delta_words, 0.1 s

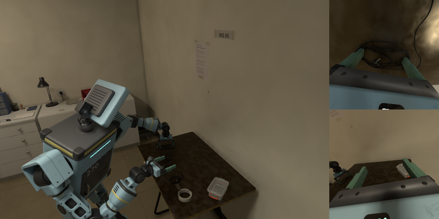R -30 779 1025, 82 8 57, 57 0 -82, 100. L -52 1072 1643, 0 100 3, -100 0 -2, 109. Camera 1084, -3 39 92, 100 7 0

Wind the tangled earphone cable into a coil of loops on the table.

R right 1 down 1 away 1 tipaway 0 L left 1 down 6 near 4 tipnear 1 cw 21 tipleft 1 open 1
